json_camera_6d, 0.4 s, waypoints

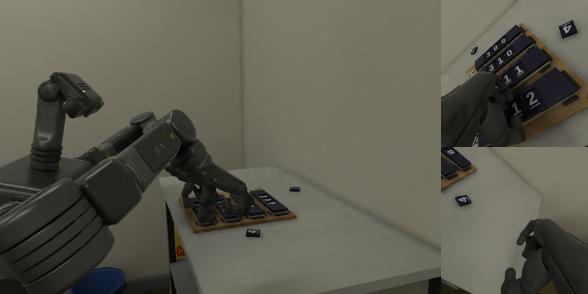R 11 156 702, 3 98 19, 96 -8 28, 27, tips 16 17 107, 16 75 108, 7 44 74, -10 41 66, -21 39 59. L -61 190 1045, 4 98 19, -96 9 -25, 15, tips 16 -26 105, 17 -68 106, 6 -44 74, -10 -40 66, -21 -39 60. Base. Camera 404, -3 -98 -19
{"right": {"position": [0.011, 0.156, 0.702], "rotation": [-0.286, -0.171, 0.943, 0.958, -0.081, 0.276], "gripper": 0.027, "thumb": [0.016, 0.017, 0.107], "index": [0.016, 0.075, 0.108], "middle": [0.007, 0.044, 0.074], "ring": [-0.010, 0.041, 0.066], "little": [-0.021, 0.039, 0.059]}, "left": {"position": [-0.061, 0.190, 1.045], "rotation": [0.264, 0.172, -0.949, -0.964, 0.091, -0.251], "gripper": 0.015, "thumb": [0.016, -0.026, 0.105], "index": [0.017, -0.068, 0.106], "middle": [0.006, -0.044, 0.074], "ring": [-0.010, -0.040, 0.066], "little": [-0.021, -0.039, 0.060]}, "base": [0.000, 0.000, 0.000]}

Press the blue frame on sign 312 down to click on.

{"right": {"position": [0.012, 0.156, 0.702], "rotation": [-0.286, -0.171, 0.943, 0.958, -0.080, 0.276], "gripper": 0.027, "thumb": [0.016, 0.018, 0.107], "index": [0.016, 0.075, 0.108], "middle": [0.007, 0.044, 0.073], "ring": [-0.010, 0.040, 0.065], "little": [-0.021, 0.039, 0.059]}, "left": {"position": [-0.063, 0.204, 1.048], "rotation": [0.263, 0.177, -0.948, -0.964, 0.079, -0.253], "gripper": 0.010, "thumb": [0.017, -0.030, 0.105], "index": [0.017, -0.065, 0.105], "middle": [0.006, -0.044, 0.071], "ring": [-0.010, -0.040, 0.063], "little": [-0.020, -0.039, 0.057]}, "base": [0.000, 0.000, 0.000]}
